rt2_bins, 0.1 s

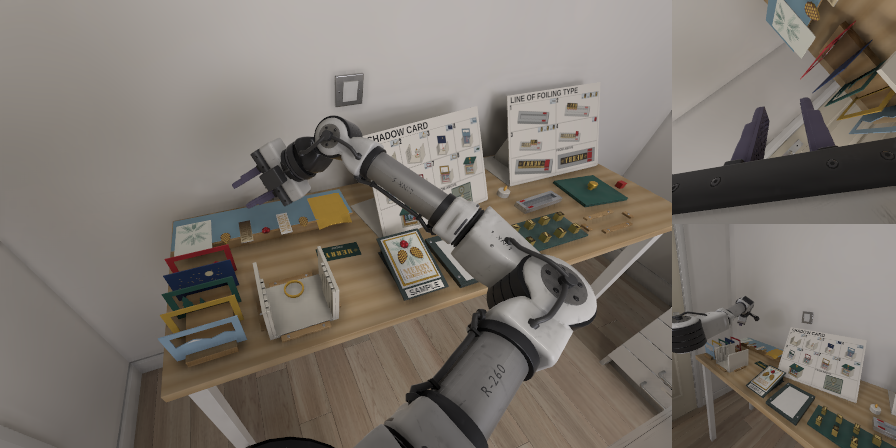R 767 -48 266, 39 73 -57, -52 -33 -79, 36. Camera 247 -31 628, 69 -28 -67, -37 -93 0

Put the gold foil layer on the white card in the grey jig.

0 130 112 116 120 129 119 172
